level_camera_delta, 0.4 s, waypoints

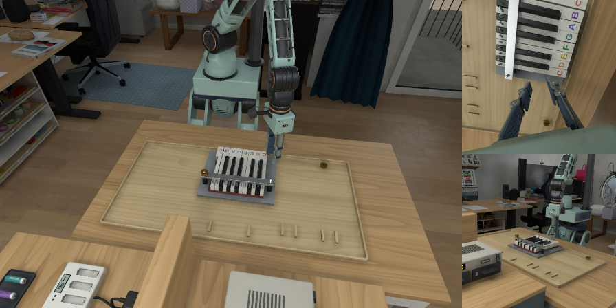R 147 670 732, -1 100 0, -29 0 96, 38. Base. Camera 779, 0 68 74, 100 0 0

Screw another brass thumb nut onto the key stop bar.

R605500522501401500500 B500500500
